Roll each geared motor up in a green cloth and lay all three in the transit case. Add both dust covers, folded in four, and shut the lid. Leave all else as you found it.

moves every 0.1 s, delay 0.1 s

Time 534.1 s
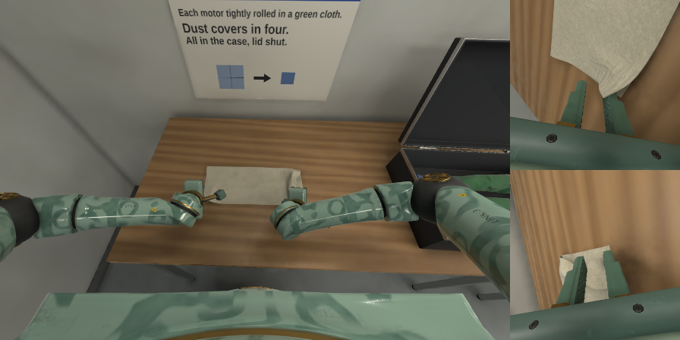C554 R542649326538568563501567426023e586581290 L453649335494574567500567426023e394579279 E500554

R512495495499500500500 L490495495499500500500
R512494495498500500506e511492500 L491493494498500500506
R509487494496500499500 L493486493496500500500
R506479493494500499504 L496478492493500499504
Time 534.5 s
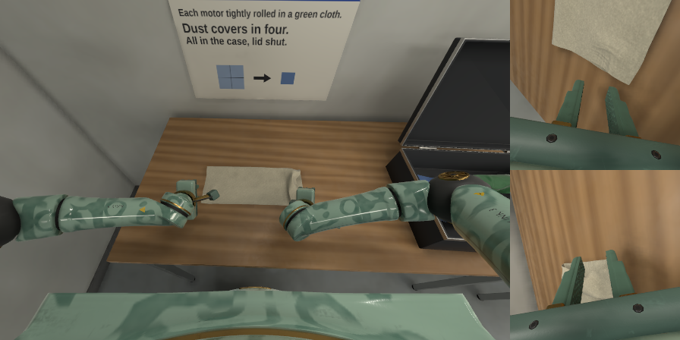C554 R547647324538570561501565424029e592579290 L449646333494576565500565424029e389576277 E500554

R504475493492500500500 L497474492492500500500
R504477494492500500500 L498476492493500500500e493483504
R503486496 L499485495495500500500
R501494499
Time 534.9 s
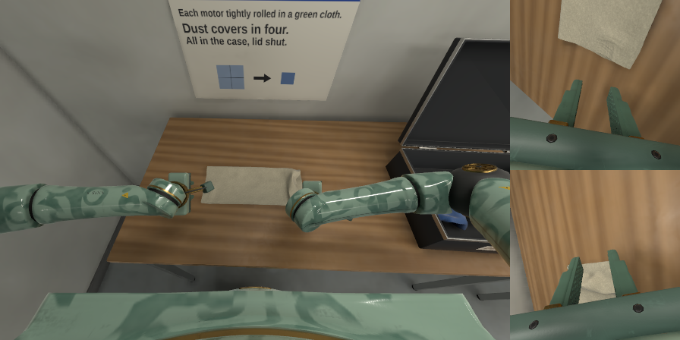C554 R549637321538576553501557418033e597573290 L448636329495582557500557418033e385569278 E500554

R500499500 L500499500
hold
hold
hold
R495497507495494499504 L506496499498494497504
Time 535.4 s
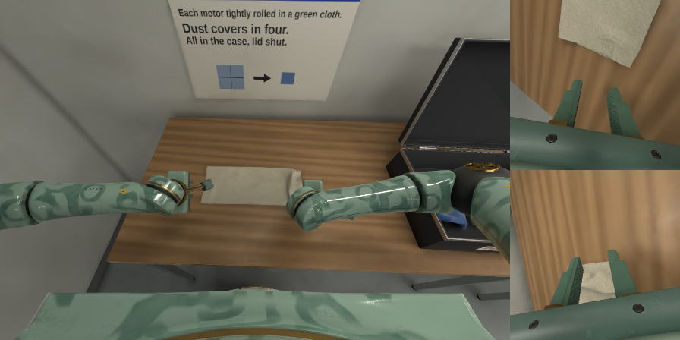C554 R549637321538576553501557418033e597573290 L448636329494583556500556417033e385568278 E500554

R491493514491487498508 L513493499496488493507
R489492516489484498500 L516492500496486492500
R489492516489483498503 L516493499495486492504
R489491516489483498500 L516492499495486492500
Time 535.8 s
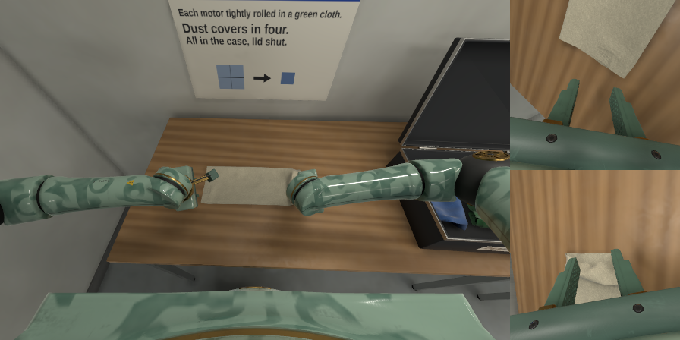C554 R545634326531581549518546413044e597568293 L453633329494586551519551416044e388569281 E500554

R489491516489484499504 L516491499496486491504
R489492515489484499500 L516492499496486491500
R489492515489483498504 L515492499495486492503
R490491515490483498500 L515492499495486492500
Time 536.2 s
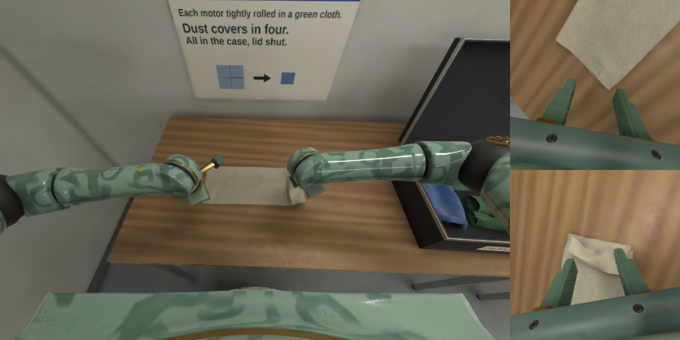C554 R541631333522588542541530414052e597562296 L460630328496590543543541419051e392571284 E500554

R490491515490484498503 L516492499495486492504
R490491515490484498500 L516492499495486492500
R488492515490483499504 L517492499495486492504
R484495513491483499500 L518495500496486494500
